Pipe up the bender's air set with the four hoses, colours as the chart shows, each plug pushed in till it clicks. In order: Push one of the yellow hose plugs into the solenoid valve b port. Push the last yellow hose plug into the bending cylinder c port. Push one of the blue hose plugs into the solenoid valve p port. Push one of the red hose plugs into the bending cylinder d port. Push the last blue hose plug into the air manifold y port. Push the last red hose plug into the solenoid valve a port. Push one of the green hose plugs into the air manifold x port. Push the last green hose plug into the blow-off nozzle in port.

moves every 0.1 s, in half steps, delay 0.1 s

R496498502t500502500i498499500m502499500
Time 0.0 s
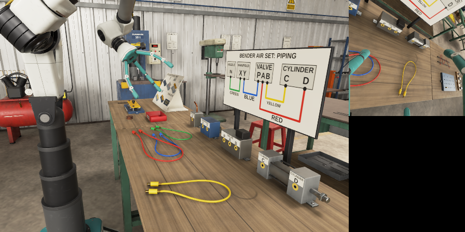C515 R482527463566567467491463407175t500404700i583548700m417548700e469424426

Rt500506500i494496501m506496501
Rt500524505i477487506m523487506
R499498501t500527506i476486506m524486506
Rt500527504i476486504m524486504
Rt500518501i476486502m524486502
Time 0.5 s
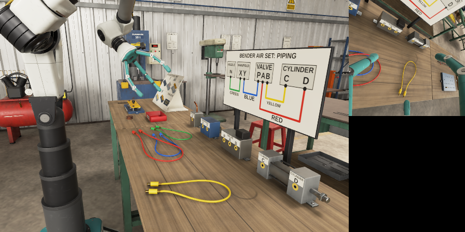C515 R482527463566568467491463407132t500427704i562536705m438536705e469424426

Rt500513499i476486500m524486500
Rt500511498i476487499m524487499
Rt500510498i477487497m523487497
Rt500510497i477487495m523487495
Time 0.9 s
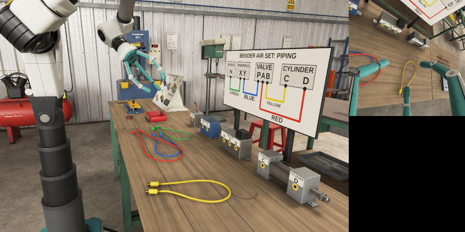C515 R482527463566568467491463407070t500449704i531518706m469518706e469424426

Rt500509497i480488494m520488494
Rt500508497i485491494m515491494
Ri491495495m509495495
hold
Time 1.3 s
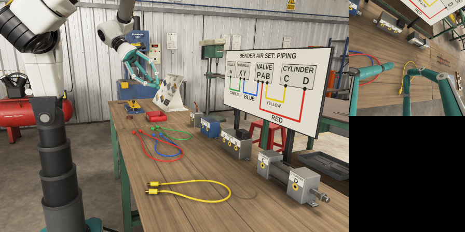C515 R482527463566568467491463407020t500462700i505503699m495503699e469424426

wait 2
R496498502
R495496503
hold
R495496503
hold
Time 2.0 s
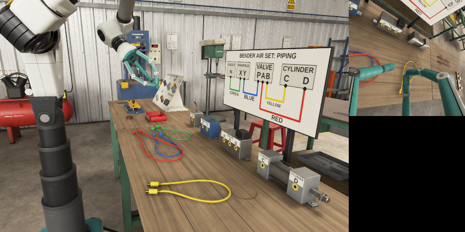C515 R482527463566568467491463407018t500464700i505501698m495501698e469424426

hold
B500500502
B499501511
B498502526
B497503544
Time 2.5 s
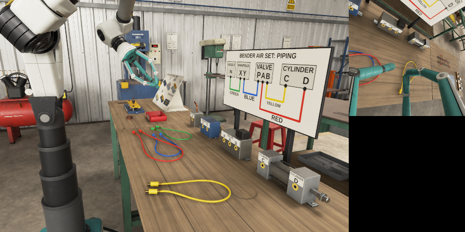C515 R482526464566568468492463407018t500464700i505501698m495501698e469424427

B496505558
B495506567
B495506570
B495504567
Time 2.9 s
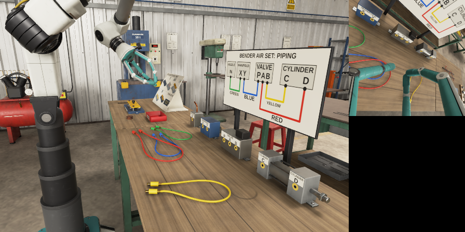C515 R479527482570568478506463407018t500464700i505501698m495501698e472424443

B496504558
B497503544
B498502526
hold
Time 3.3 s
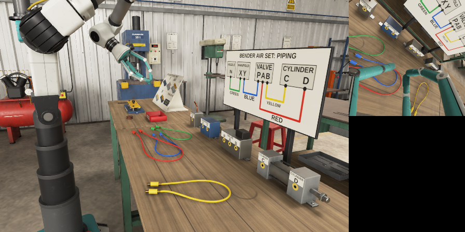C515 R472526500573567490521463410018t500464700i505501698m495501698e472424461

hold
hold
hold
hold
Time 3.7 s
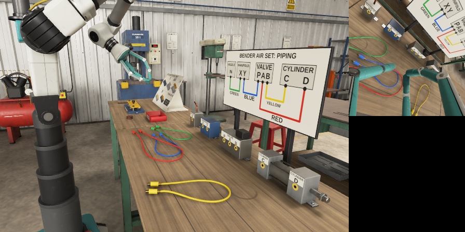C515 R472526502573568491523463410018t500464700i505501698m495501698e472424462

hold
hold
R497500500499498501500
R499502499497496503500
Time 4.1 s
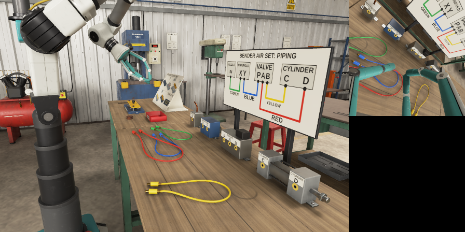C515 R471526502573568491523463410018t500464700i505501698m495501698e472424462

R500506497496494507500e520514478
R500510494493492510500
R501514493492488515500e540530458
R501518490490484518500e547536448
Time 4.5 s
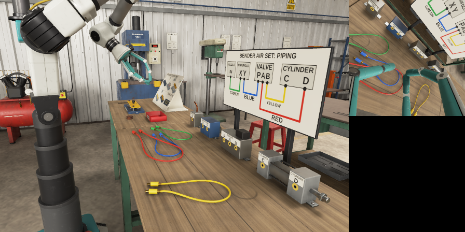C515 R472528501570571492528462412018t500464700i505501698m495501698e474425460

R502522489490480520500e553546438
R505526486490478523500e554552428
R506528484489476525500e555558418
R507530480487472526500e554566406
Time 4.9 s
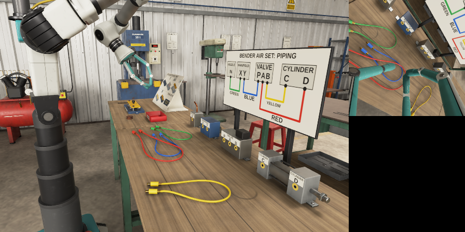C515 R472533499562578495543461418018t500464700i505501698m495501698e482432451

R509532475489468525500e551574398
R513534471490466526500e546578386
R514536467491466525500e539584382
R515538462493464523500e531588369
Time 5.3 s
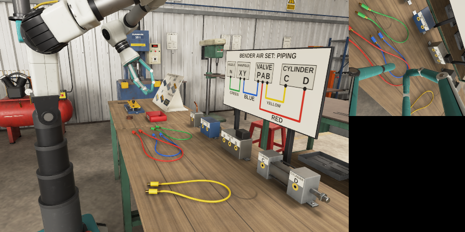C515 R473539495549587500563464431018t500464700i505501698m495501698e491444435

R516538455493462520500e518594369
R518538449494462519500e505592360
R520538442494462516500e491588357
R521538438495462512500e478586354
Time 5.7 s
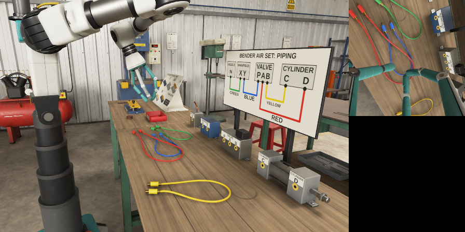C515 R476547488538593505580471448018t500464700i505501698m495501698e495458414

R520540432495462509500e465586350
R520538424495464506500e449578353
R520536418492466503500e440566357
R518534414492466500500e426554364
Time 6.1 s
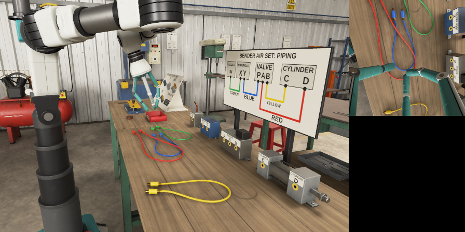C515 R480554476531595510591474467018t500464700i505501698m495501698e490473390

R516532410490468499500e415542370
R515530409490470496500e408534378
R511526407487470494500
R508522408484472494500
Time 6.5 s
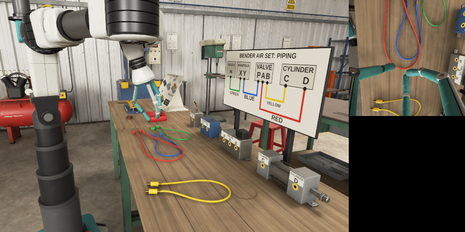C515 R483559461529595511595472487018t500464700i505501698m495501698e478480369

R505518410484474494500
R502514413484476494500e406504422
R501512418484478494500e411496431
R497508425484480494500e420490442
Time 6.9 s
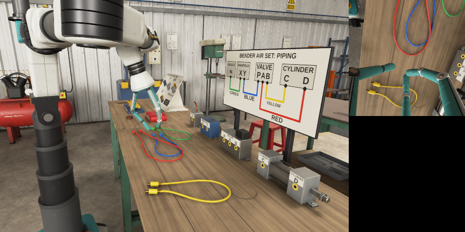C515 R484563445531595507595468504018t500464700i505501698m495501698e463483354

R498506434486484495500e425488452
R497504444487486496500
R497502452489488498500
R495500463490490499500
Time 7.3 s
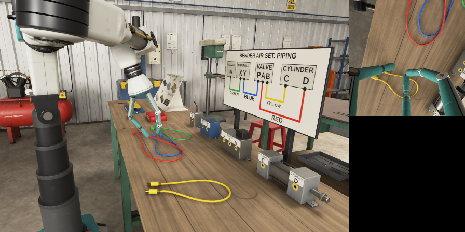C515 R485564433533594502593467516018t500464700i505501698m495501698e451481346

R496498475493494499500
hold
R498498496
R497498500499500499500
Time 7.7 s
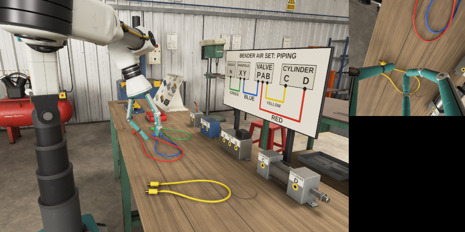C515 R484564429534594500592467521018t500464700i505501698m495501698e445481343

hold
hold
hold
R501506487501504501500
R504516474503512505500
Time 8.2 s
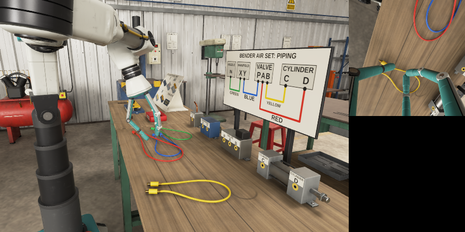C515 R484564428534594500592467521018t500464700i505501698m495501698e446481343

R507526456508534515500
R511530448513554525500
R513530450514572529500
R513528458513580533500
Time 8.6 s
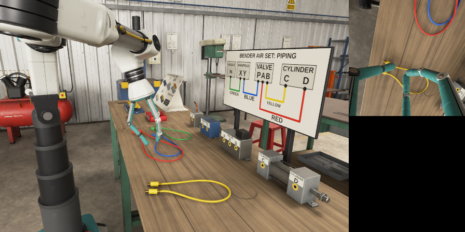C515 R485568422527596498596473505018t500464700i505501698m495501698e441480341

R512524468508584534500
R511522472505586534500
R510520477499588534500
R510522477495588533500
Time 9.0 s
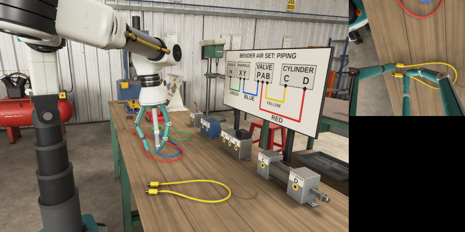C515 R486574415506600496590493458018t500464700i505501698m495501698e443480342

R510524480489588533500
R510532480485586532500
R509544478480580531500
R507554480479572527500
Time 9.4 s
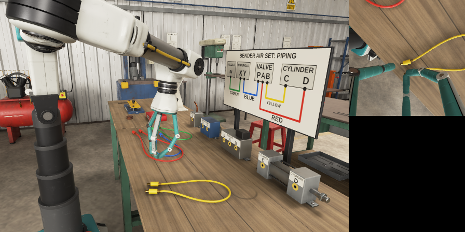C515 R487578411483598494557505418018t500464700i505501698m495501698e450481345

R505556483483552519500
R502548491489532509500
R498530496
R496512499
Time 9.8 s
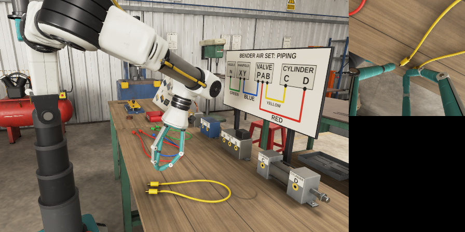C515 R488587408468594493525501403018t500464700i505501698m495501698e458483350

hold
hold
hold
hold
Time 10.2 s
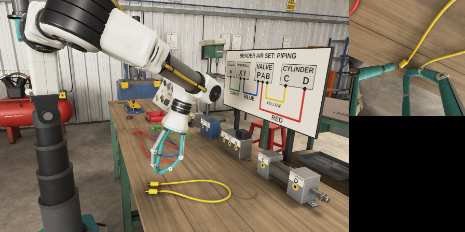C515 R487589408468595493523500403018t500464700i505501698m495501698e458483351

R496524496500514500500t500503500i500502502m500502502
R493548493499526501500t500505500i498501502m502501502
R493564493499526501500t500505500i497500501m503500501
R496560499500516500500t500505500
R496546504t500505500i497499499m503499499
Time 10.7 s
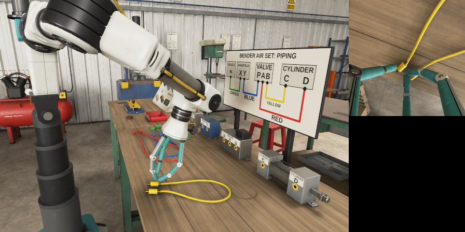C515 R487595407467594496513500401016t500469700i505503700m495503700e459484351

R496532504t500505500
R495516503t500505500
Rt500505500i498499500
R497506500t500505500
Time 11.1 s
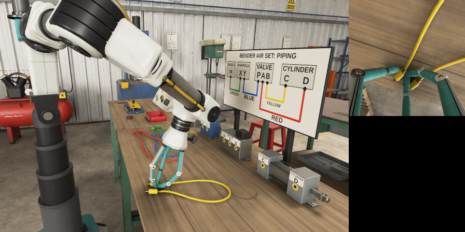C515 R487602408467594497510500401011t500475700i503502699m494502700e461485353

Rt500505500
Rt500504499i497497499m507497497
Rt500512496i487491493m518491492
Rt500520493i477486487m527486486
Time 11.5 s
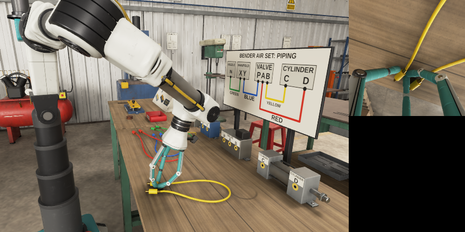C515 R487602408467594497510501401009t500478700i503503699m493502700e461485353

Rt500521493i474485486m530484484
R497500497
R497486497
R499466499499502499500
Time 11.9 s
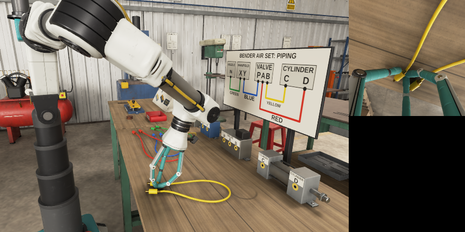C515 R487602408467594497510501401006t500480698i501501698m494502700e461486353

R511436515496516496500t500516495i479487489m526487487
R526416531491534492500t500513497i483490492m522489490e488496489
R542420549486556485500
R556438558483572482500t500513496
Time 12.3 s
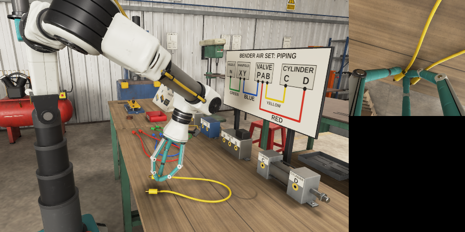C515 R489594410469595498502499400006t500480698i502501698m494502700e459484351

R560456562485582481500
R560468562485588481500t500515495i481489490m523488488
R556476558488590481500t500517495i478487489m526487487
R553480555490592481500t500519494i476486487m529485485
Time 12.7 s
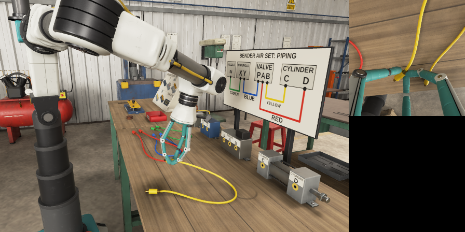C515 R500586420479598501458492409006t500480698i502502698m494502700e462485353

R550484553495594482500t500520493i475485486m530484484
R548486551498594482500
R548488551500594482500
R548488551502594483500t500519494e521498516
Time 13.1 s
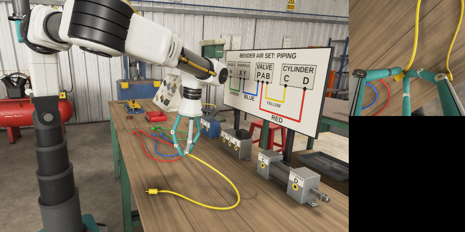C515 R510583429491599505417495445006t500481698i502502698m494502700e466486357

R550492553506594484500e522498520
R550494553509596487500
R552496552512594487500
R554498554515594486500t500517495i477486488m527486486
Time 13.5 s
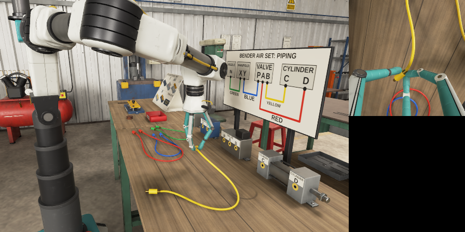C515 R520582438504600509400504497006t500481698i502502698m494502700e470486360

R557500556518592489500t500515496i480488490m525487488
R561502560521592489500t500514496i481488491m523488489
R569508564522588490500t500513496i483489491m522489489
R574518567524584492500
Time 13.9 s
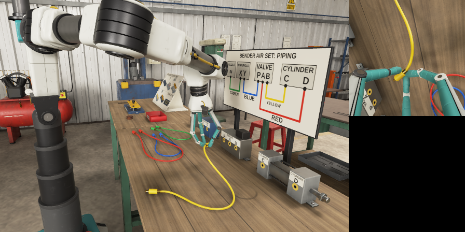C515 R531582448516598513414508550006t500480698i502502699m494502700e474487365

R579534565522570493500e544520561
R577548558518556495500t500514496i481489490m523488489
R560550541512534495500
R540542525t500516495i478487489m526486487
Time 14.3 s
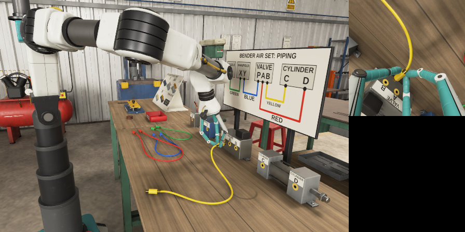C515 R545588459526595515443502582006t500480698i502502699m494502700e482490375

R517524508t500519494i476486487m529485485
R504510501t500513496i482489491m522489489
hold
hold
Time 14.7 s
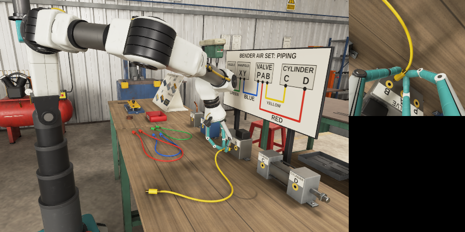C515 R551594462528595516450500586006t500480698i502502699m494502700e484493380

hold
R506494503500498497500
R514494505500496497500
R519494506
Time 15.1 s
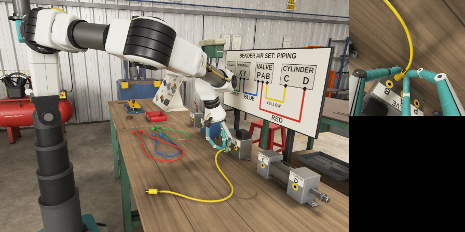C515 R551594462529594516449501586006t500480698i502502699m494502700e484493380

R517496508
R514496505
R513496506
R514496505
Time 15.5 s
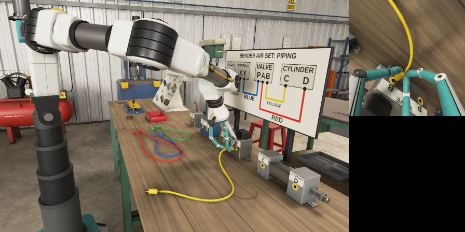C515 R555593463529594517448501585006t500480698i502502699m494502700e485494382

R515496508
Rt500514496i481488490m523488489
Rt500516495i478487488m525486487
Rt500519494i475485486m528485485
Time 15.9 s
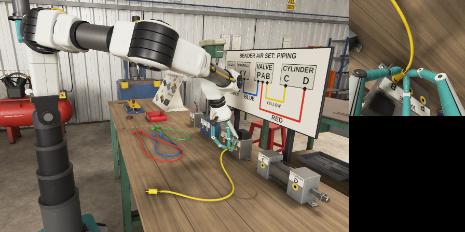C515 R557593463529594516448501586006t500480698i503502699m495502700e486494383

Ri474485485m529484484
Ri474485486
R504494504t500524492i469482482m534481481
R509494505t500533486i459476472m544475470
R515494508t500534485i457475470m545474469
R520492510
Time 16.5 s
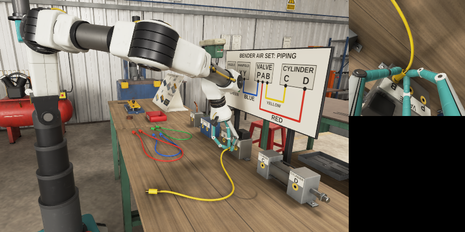C515 R557593463529594516448501586005t500482697i502502698m496502700e486494384

R523492513m545474469
R528492514t500532487
R529492515t500532487
hold
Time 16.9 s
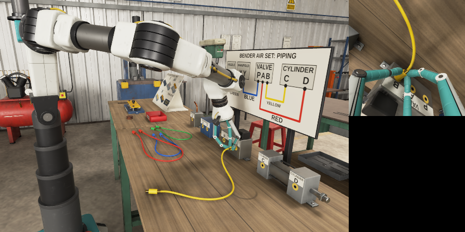C515 R559593464528595516448501586005t500483696i504503699m497504699e487495385

hold
R521492513
hold
hold
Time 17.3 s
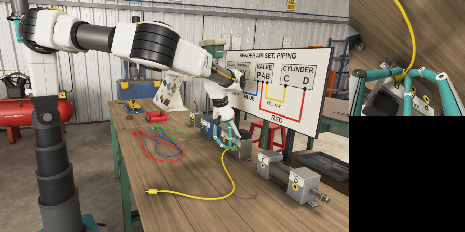C515 R559593464528595515449501586005t500484696i505503699m498504699e488495386

hold
R506494508
R492496503t500527490i459476475m538475475
R486498501t500523492i464478479m534478478
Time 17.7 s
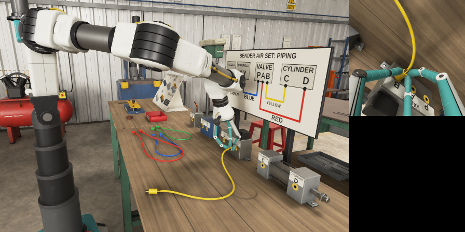C515 R559593464528595516449501586005t500483696i504503699m498504699e488495386

R482498500t500521493i467480481m531480480
Rt500520493i470482483m530481482
R487498499t500519494i473484485m529483483
Rt500519494i474485486m529484484
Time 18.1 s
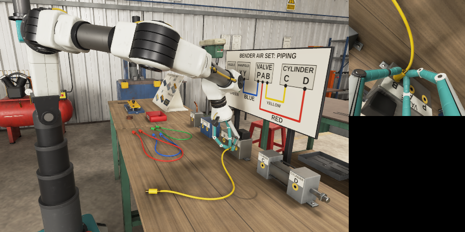C515 R558593464529594517448501585005t500481697i502501699m495502700e487494384

Rt500518495i475486487m528485485
Ri476486487
Rt500522493i472483484m532483482
R497496503t500533486i460476472m544476470
R506494505t500535485i458476470m546475468
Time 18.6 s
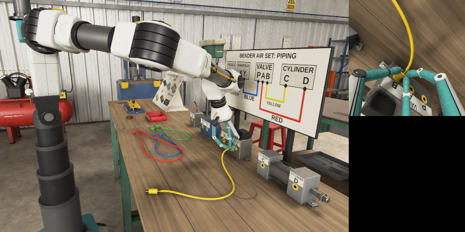C515 R558593464530594517448501585005t500481698i502501699m495502700e486494383

R513492509
R522492512t500531488i461477474m543476472
R528492514t500531487i459476472m544475470
R533492517t500533486i456474470m545473468
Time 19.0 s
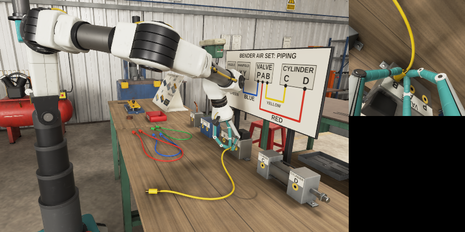C515 R558593464528595516448501585005t500482697i503502699m496503700e487495385

hold
R529492515t500532487
hold
R526494516
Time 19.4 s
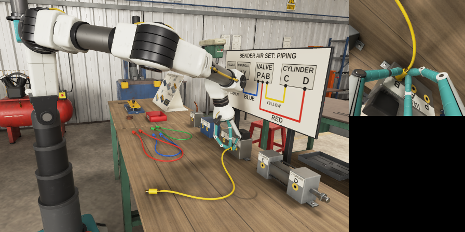C515 R559593464527595515449501586006t500483696i506503699m500504699e488495387

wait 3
R525494514
R525492514
hold
R525492517
R524496519
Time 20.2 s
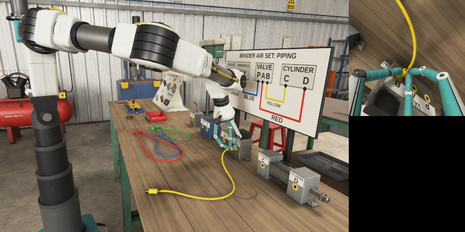C515 R560593464527595515449501586007t500484696i508504700m501504699e488495387

R522500517
R523500513
hold
R523498510
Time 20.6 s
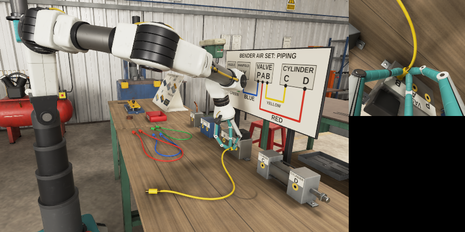C515 R560593464528595515449501586008t500484695i509504700m503504699e488495387

hold
R522496514
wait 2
R512498511t500528490i452474471m535473473e501494501
R502496507t500524492i457477475m531476477
R482498500t500521494i460479479m527478481
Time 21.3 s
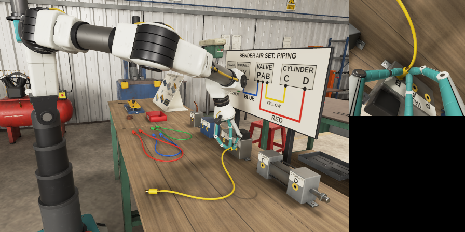C515 R560593464528595515449501586008t500485695i509504700m503504699e488495387

R459498492t500519495i463481481m525480483
R438506485501502499500t500518495i466482483m524482484
R421518480499506501500t500519494i469485484m525484485
R422532479499508504500t500514496i478490488m524489487
